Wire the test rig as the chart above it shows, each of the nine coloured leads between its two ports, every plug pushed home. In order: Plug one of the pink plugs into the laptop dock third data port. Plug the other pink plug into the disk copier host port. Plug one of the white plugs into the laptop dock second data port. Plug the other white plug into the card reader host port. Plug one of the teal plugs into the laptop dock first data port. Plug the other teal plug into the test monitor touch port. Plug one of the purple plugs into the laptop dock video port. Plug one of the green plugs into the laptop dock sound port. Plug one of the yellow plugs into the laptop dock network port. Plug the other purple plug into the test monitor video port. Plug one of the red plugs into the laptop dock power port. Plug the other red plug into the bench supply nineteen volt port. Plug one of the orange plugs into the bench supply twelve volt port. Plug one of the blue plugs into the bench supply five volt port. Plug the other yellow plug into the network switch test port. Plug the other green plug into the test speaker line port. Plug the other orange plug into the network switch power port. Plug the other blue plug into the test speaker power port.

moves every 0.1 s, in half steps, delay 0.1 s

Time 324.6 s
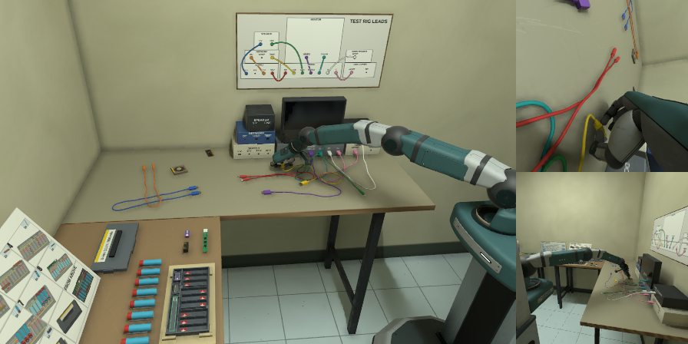C530 R528698605513583554401513504005t517533606i518562608m506543575e612624521

R507504501501508511500
R507504501501508511500i500498499m500500499
R507504501501508511500t501503499i501495498m501500497
R507506501501508511500t501504498
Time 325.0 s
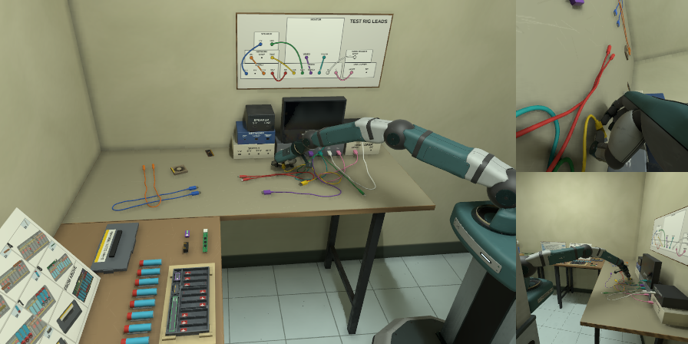C530 R529699605510584554401505511005t517533606i518563608m506543574e613619521

R506506502502506510500m500500497
R504506501501506508500m500500497
R503506500500504506500m500500497
Ri500497499m500500497
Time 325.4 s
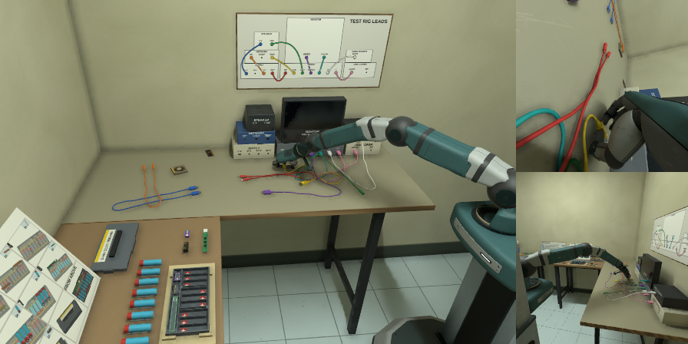C530 R530700606506584554401498515004t518533606i519561607m506543570e614616521

Rt500502499i500499500m500500497
hold
Rt500501500i500499500
Rm500500501
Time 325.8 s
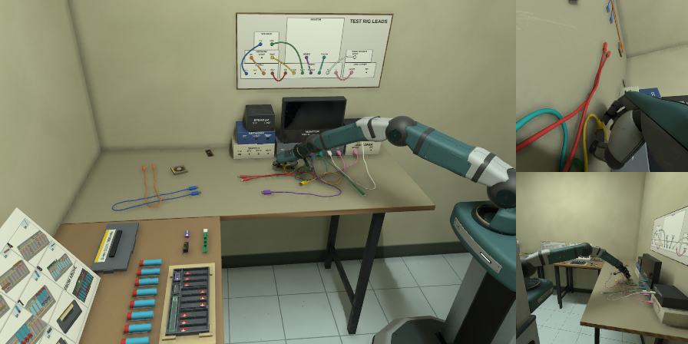C530 R530700606506584554401497515004t518533606i519561608m506543567e614616521

R500498500t500499500i500501500
R500496500
R500496500t500501500i500499500m500500507
R500496500t500503499i500497499m500500504
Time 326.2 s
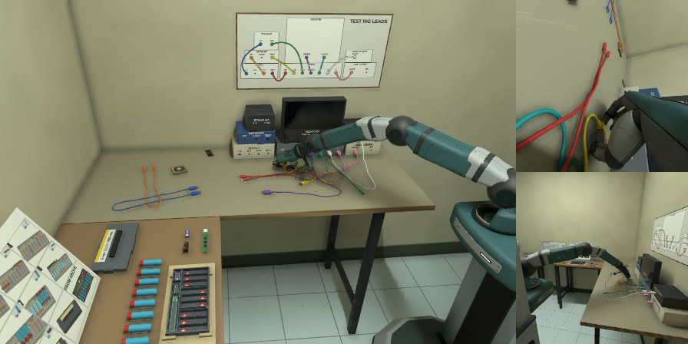C530 R530699606506584554401497515005t518532606i518562608m506543568e614615521

Rm500501501
Rm500500498
Rm500500497
hold
Rm500501498
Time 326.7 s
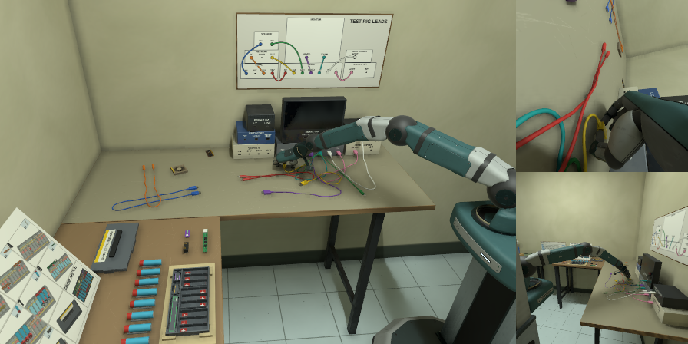C530 R530699606506584554401497515004t518533606i518561608m506543570e614615521

R501500501503498500500
R499500507513492498500
R498500511525484498500
R494504516540478498500
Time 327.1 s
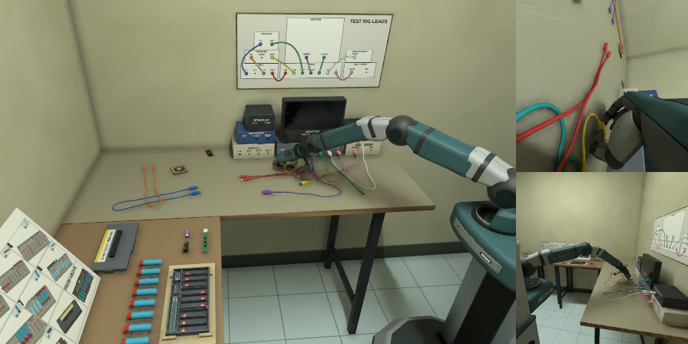C530 R530699607505581559401497511004t518533606i518561608m506544568e614615521

R493502520549476498500
R495502514548480500500
R499500507538486502500
R501500501523492501500
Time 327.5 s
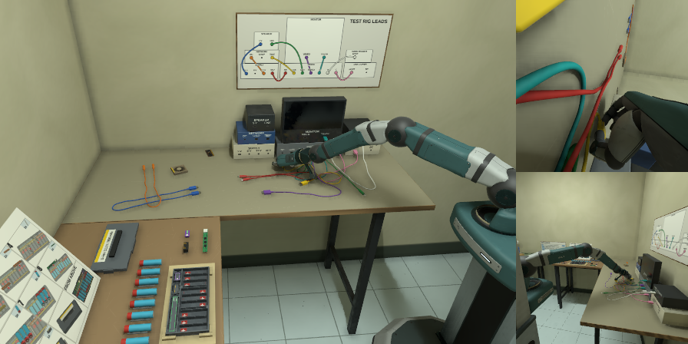C530 R529699611494558581400497495004t518534606i518561608m506544568e614616521

hold
hold
Ri500497499
R500498500t500505498i501495498m500500499
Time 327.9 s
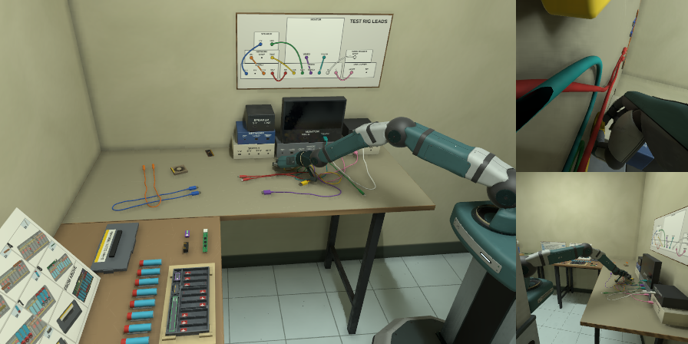C530 R529698611492553585400497493004t518534606i518561608m506544568e613617521

R499482501t500507497i501493497m500500498
R499464501m500500497
R500450500t500508497i501493497m500500497
R501448499m500500497
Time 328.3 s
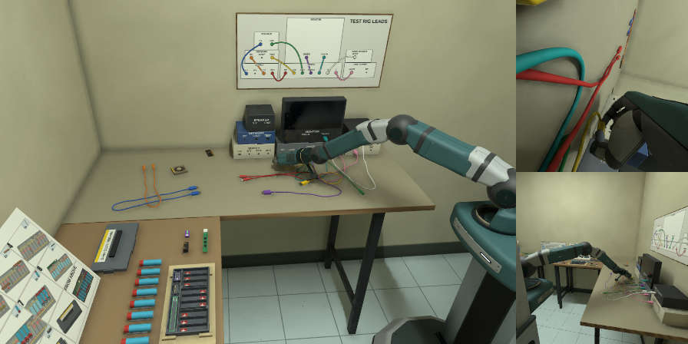C530 R529694611492553585400497493003t518534606i518560608m506544566e614614521

R500448500m500501498
R500456500m500501498
R500472500
hold
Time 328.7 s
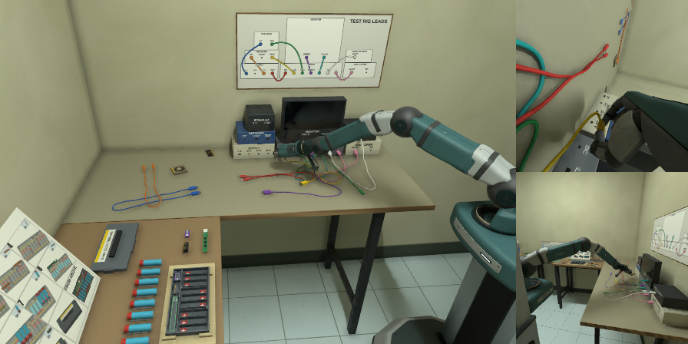C530 R529684611492553585400497493004t517534606i518560608m506545563e615607520

hold
hold
R516502509493506502500
R534504516486512507500
R547504525481518510500
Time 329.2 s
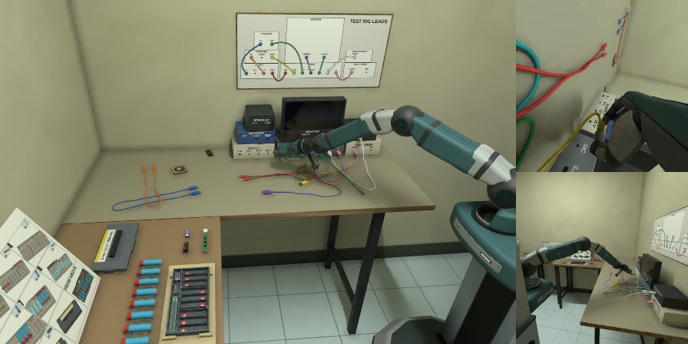C530 R530684612493554584400497494004t517534606i518560608m506545563e616606520

R550506525478520510500
R548504527479518508500
R541504523483516507500
R528504514490510505500
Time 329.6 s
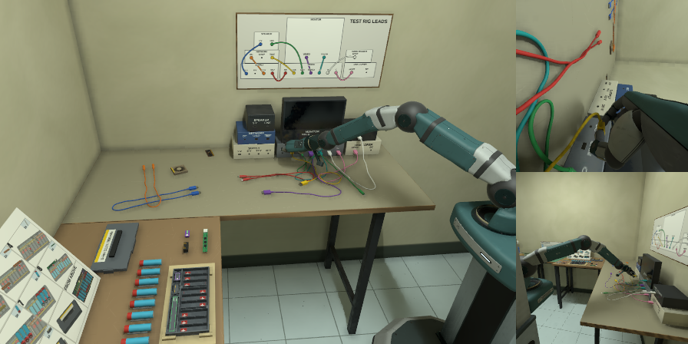C530 R539685616499565576401490508004t517534606i518560608m506545563e620603522

hold
hold
hold
hold
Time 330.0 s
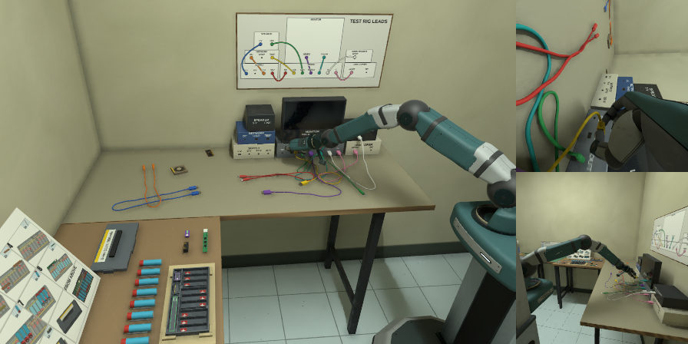C530 R543686618501569573401488512004t517534606i518560608m506545563e621603523

R495510506
R491522510503500500500
R489530512
R489530512504498501500
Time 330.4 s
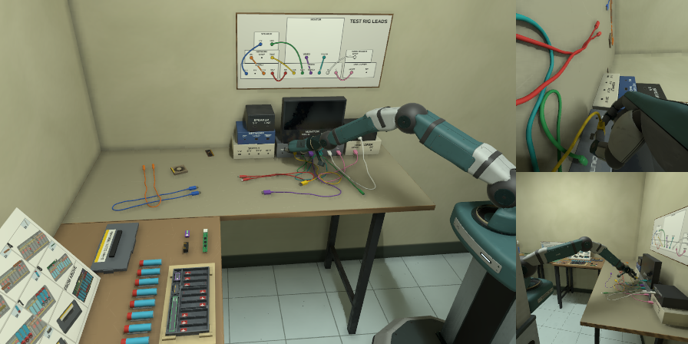C530 R542689619501568573401488512004t517534606i518560608m506545563e620606524

R488528511
R488528511503498500500
R492516506
R499506501501500501500
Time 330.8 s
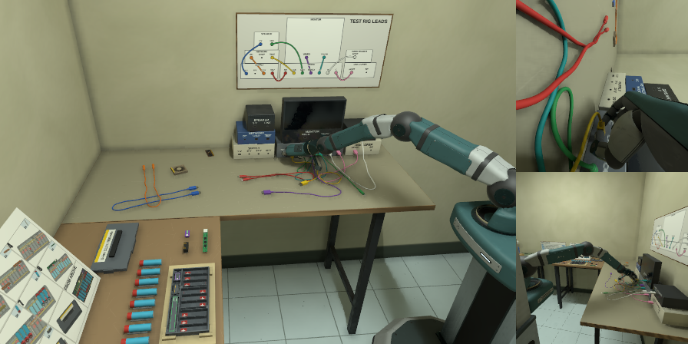C530 R540695622501567575401488511004t517534606i518560608m506545563e619613525

hold
hold
R497500503
R498502506
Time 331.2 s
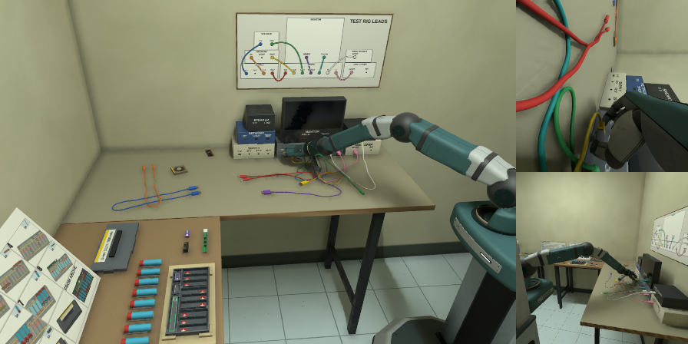C530 R540695622500566575401487511004t517534606i518560608m506545563e619614526

R496502507
R496500507
R499498507
R500500506
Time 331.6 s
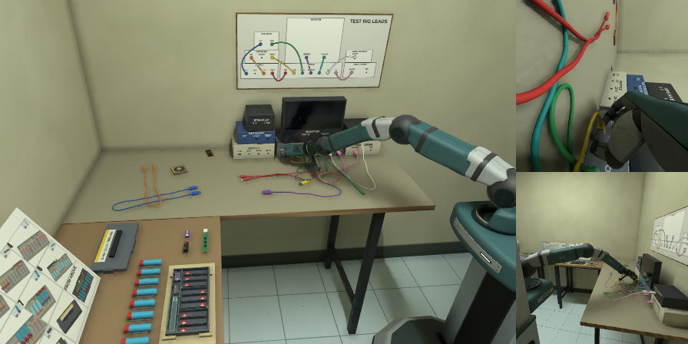C530 R539695623500566575401488511004t517534606i518560608m506545563e618616526

R499500507500500500500
R498500506
R499500507
R499498507t501509495i502491495
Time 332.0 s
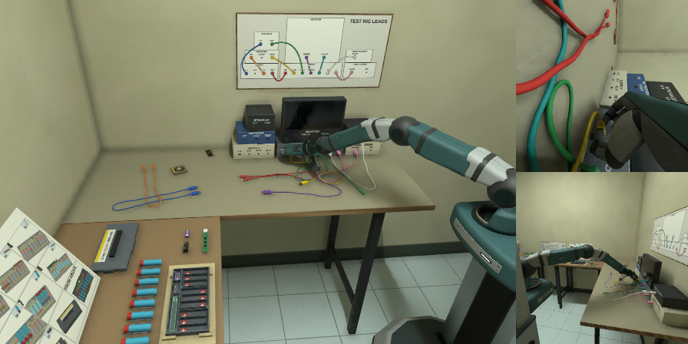C530 R539695624501566575401488512004t518534606i518560608m506545563e618618526

Ri502492496
Ri502491495
R499500501500500500500t500511494i502490494
Rt500513493i502488493
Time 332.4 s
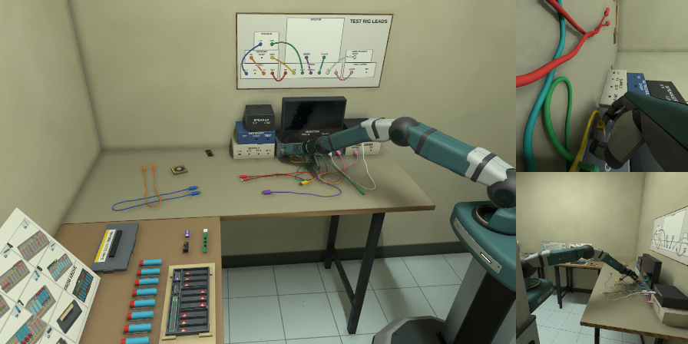C530 R539695625501566575401488512004t518534606i519560608m506545563e619618527

R499500501t500514492i502487493
R499500501502496494500t500513493i501488494
R500500503505494488500t500511494i501490495
R501498501509490484500t500509495i501492496
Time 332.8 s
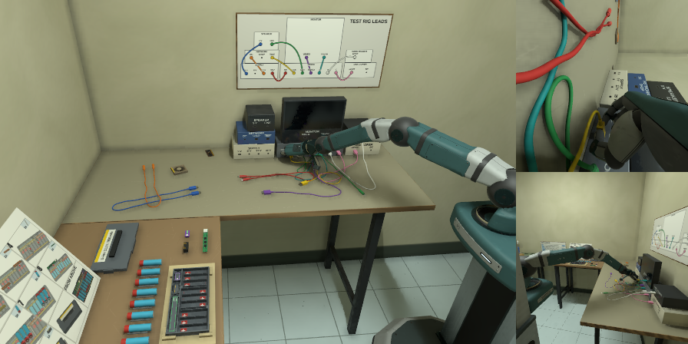C530 R539695625501565576401490510004t518534606i518560608m506545563e619619527

R503498503512488484500t500508496
R503498503516488485500i501493497
R504498504519488487500t499507496i501494497
R506498505518492492500
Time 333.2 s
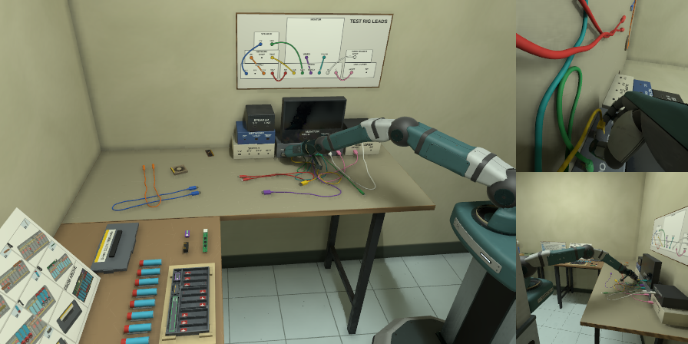C530 R539694626502558582400500502004t519534606i518560608m506545563e618618526

R506498505517494496500t499506497
hold
R503500503i501494498
Rt499505498
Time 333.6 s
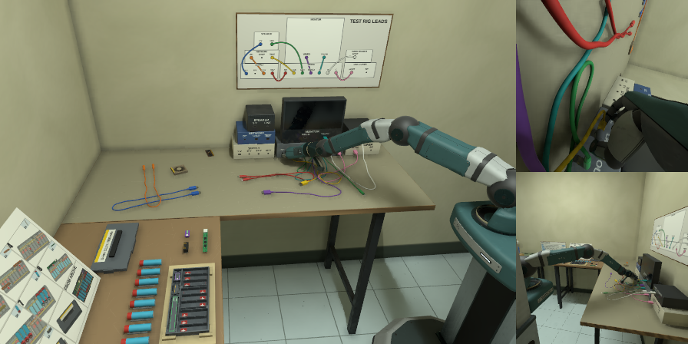C530 R540694626500550586400503498004t519534606i518560607m506545563e618618526

hold
Rt499506497i501493497
Rt500510495i502490495
Rt500511495i502489495
R502500507
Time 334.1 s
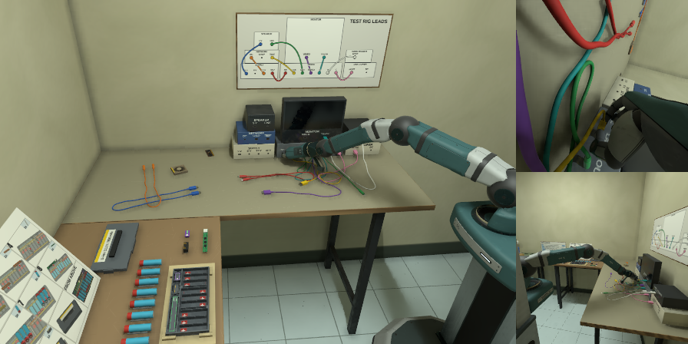C530 R540694626500550587400503498003t518535606i519560608m506545563e619618526

R501500511
hold
R502498510
hold
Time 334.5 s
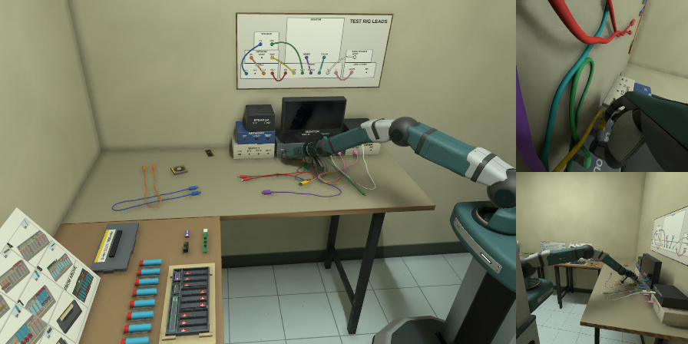C530 R540694627500550587400503499003t519535606i520560608m506545563e619618527

hold
R502500504
R501500501499500499500t499508496i500492496
R500498500493502496500t500503499i500497499
R499498501486502495500t500499500i500501500
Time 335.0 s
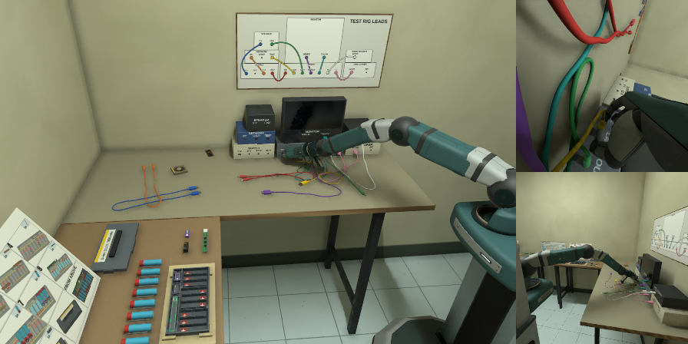C530 R540694627501550586400503499003t518535606i520560608m506545563e619618527

R500498503483504493500t501496502i501503500
R501498501483504493500t500496500
R500498500488504495500i500502500
R500500500494502498500i500501500
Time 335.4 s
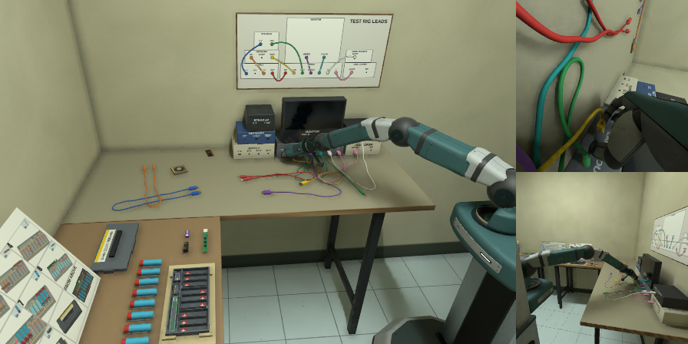C530 R540694627505559580400508500007t519532607i520563608m506545563e619619527

Rt499499500i499501500m500499504
R500500500i498501500m500498507
R500500497m500499508
R499500489m500499507
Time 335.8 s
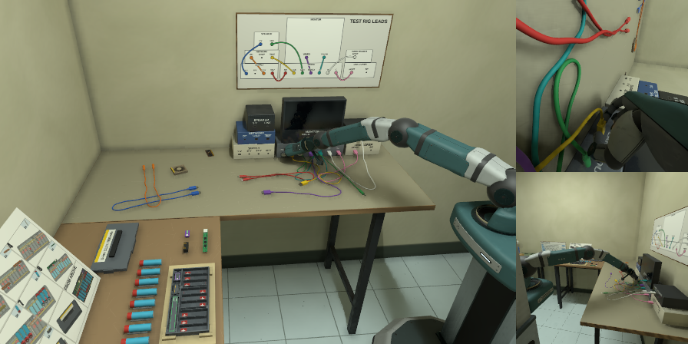C530 R540694627506561579400509501009t518530606i519564608m506544566e619620527

R499502480500498500500m500500505
R500502473
R501500474500498500500
R502502483
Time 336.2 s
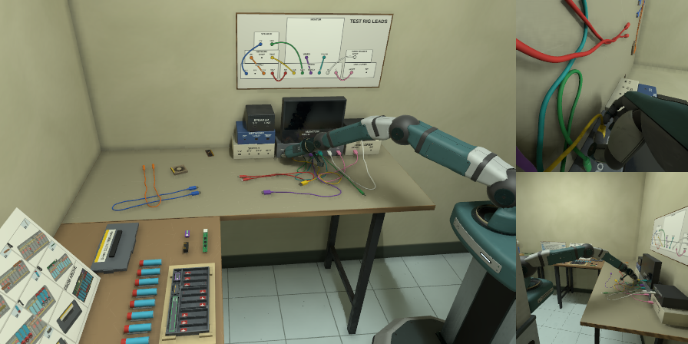C530 R540694623505561579400509500009t518530606i518564608m506543573e618616526

R500500494
hold
Rt500505500i500495500m500500501
hold
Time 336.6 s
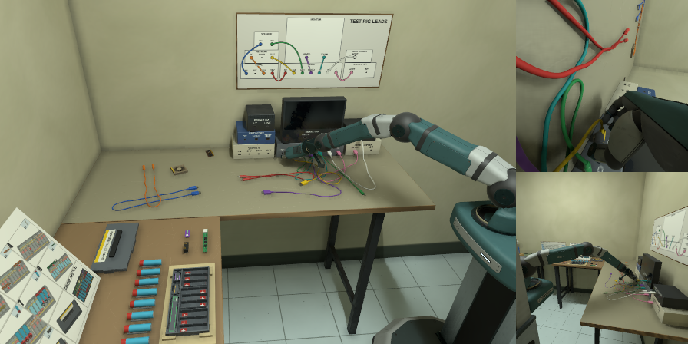C530 R540694621505561579400509499009t518530607i518564608m506543574e618614525

Ri500495500
Ri501496500
hold
Rt499501500
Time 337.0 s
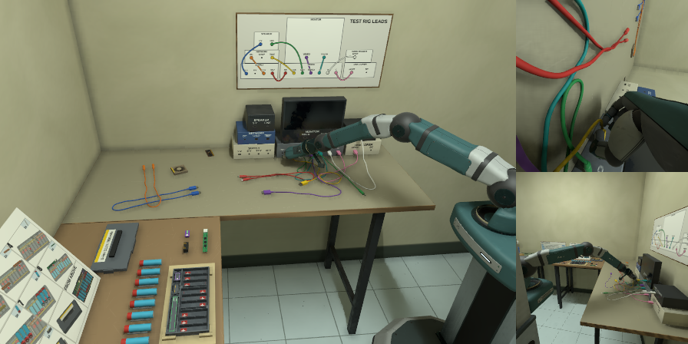C530 R540695621505561579400509499001t518535607i518558608m507543574e618614525

Rt500498499i500499499
Rt500502498i500496498m500500498
Rt500499499i500499499m499500500
R503500505t500503499i500497499m500500498
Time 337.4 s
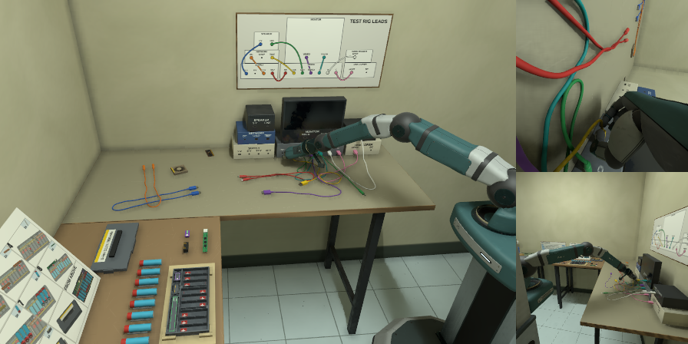C530 R540695621505562579400509499000t518535605i519556607m507543574e618614525

R508502509t501505498i501495498m500500497
R508502512500502500500
R502500513t500501500i500498500m500500497
R501498514m500500497
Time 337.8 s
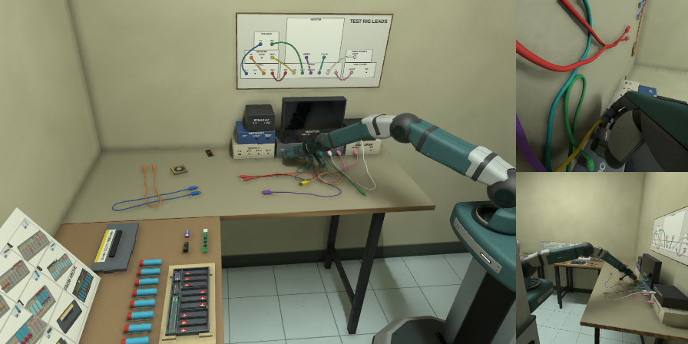C530 R541695622505562579400509500000t518537604i519555607m506543571e618615526

R501498517m500500497
R502498515501502501500m500500497
Rt500501500i500500501m500501498
R505498512m500501500
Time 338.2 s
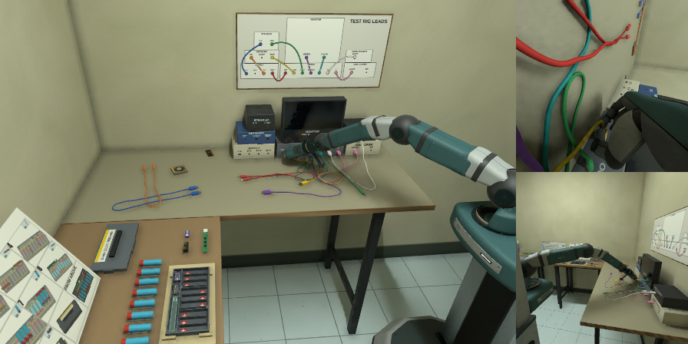C530 R541695623505561579400509500000t518536605i519554606m506543567e618616526

Rm500500502
Rt500500501
R502498507
R502498504m500500501
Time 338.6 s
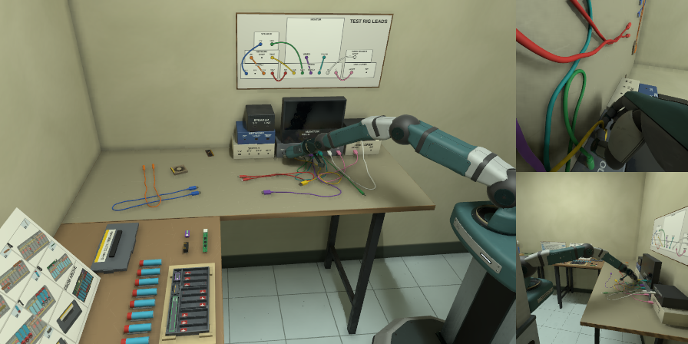C530 R541695624506561579400509500000t518536606i519555606m507544569e619617526

R499498499500500500500t500501500m500500501
R500498494i500500501
Rt500498500i499504501m500500502
Rt500495500i499508501m500500502
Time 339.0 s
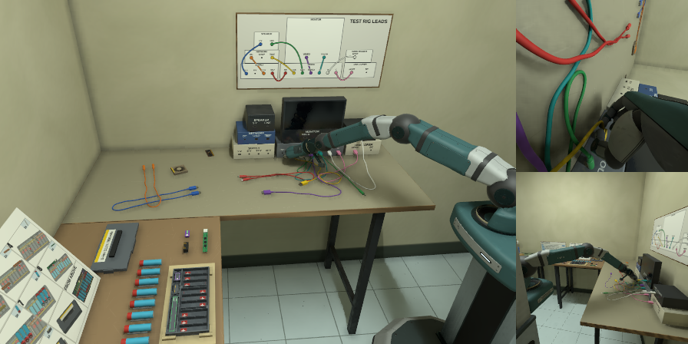C530 R541695623505561579400509500000t518536606i519555607m507544569e619616526

R497498497500500500500t500493502i499509501m500500502
Rt500494501i499507500m500500502
Rm500500503
Rt500499499
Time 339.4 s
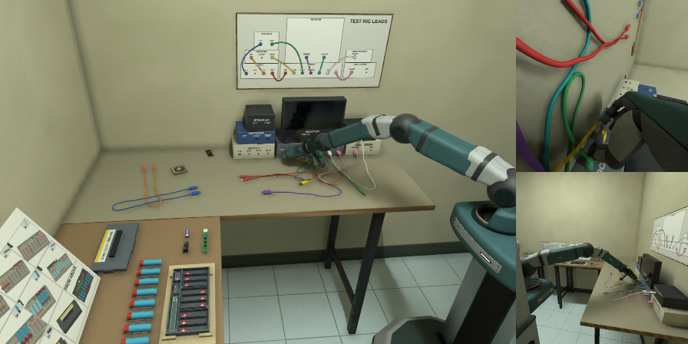C530 R541695623505561579400509500010t518529607i518564608m507543572e618615526

hold
R501494499
R498476493
R497458479495502503500t499495501i499505500
R504444456483508507500
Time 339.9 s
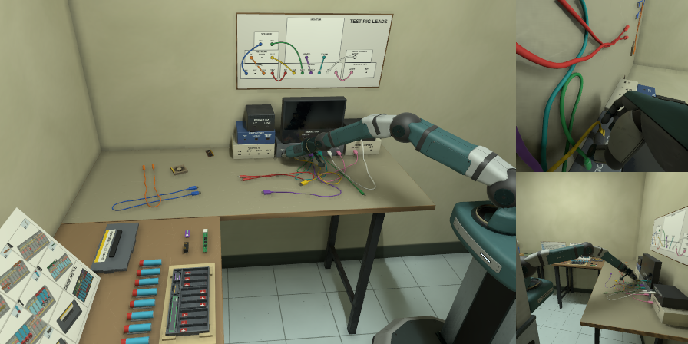C530 R541693622505561579400509500011t518529606i518565608m507543574e619614525

R517438435472514510500t499495500
R528436423465520512500
R530436417461524514500t500499499
R532438416460528515500
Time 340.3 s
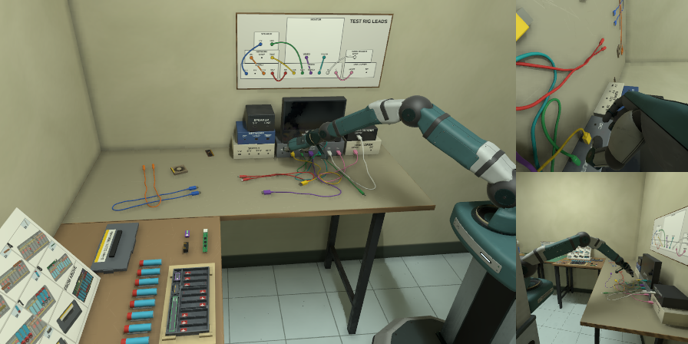C530 R543681610507573567400502507018t517524607i517570608m507544574e621596519

R529444422462526512500
R524454436469522508500
R517468456478516504500
R510484477
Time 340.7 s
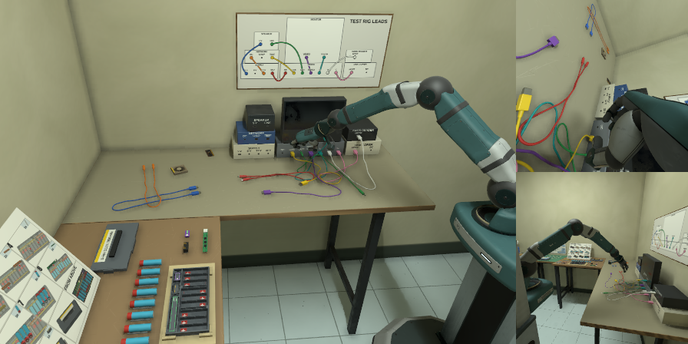C530 R549670594509588546403497525018t517524606i517570608m507544574e627580511

hold
hold
hold
B502500500
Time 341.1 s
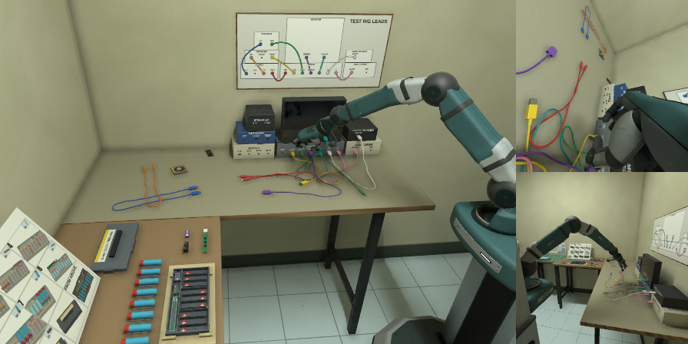C530 R550669590510590542404497528018t517524606i517570608m507544574e628577509

B509500500
B520500500
B533500500
B544500500
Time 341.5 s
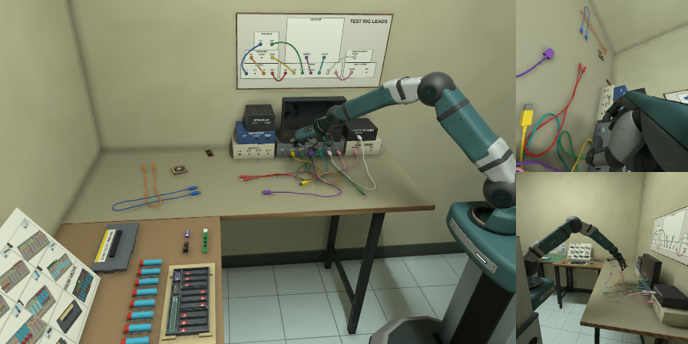C530 R545668590510590541404497528018t517524606i517570608m507544574e625577509

B554500500
B561500499
B566500499
B569500499
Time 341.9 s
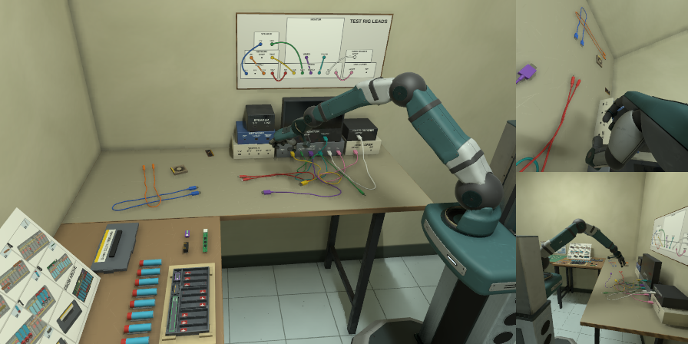C530 R523669588510590541404497528018t517524606i517570608m507544574e604577507

B569500500
B567500500
B562500499
B555500499
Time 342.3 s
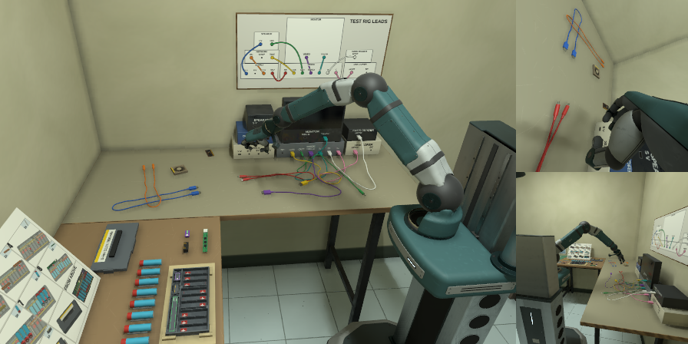C530 R495669585510590541404498528018t517524606i517570608m507544574e576577504

B546500500
B535500500
B523500500
B511500500
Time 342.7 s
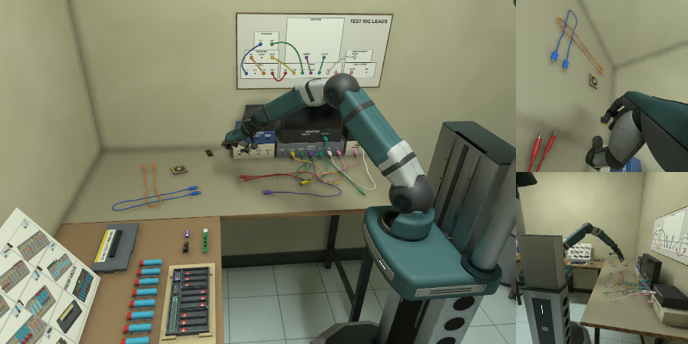C530 R478669583510590541404498529018t517524606i517570608m507544574e557577502

hold
hold
hold
hold
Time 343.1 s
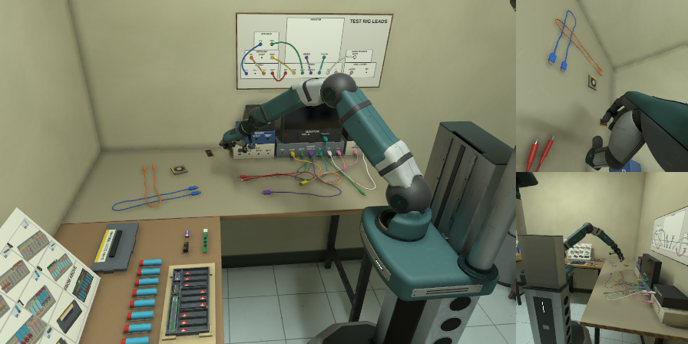C530 R476669583510590541404497529018t517524606i517570608m507544574e554577502

hold
hold
R509500490503482481500t500501500i500499500
R517502478508460461500t500503499i500497499m500500498
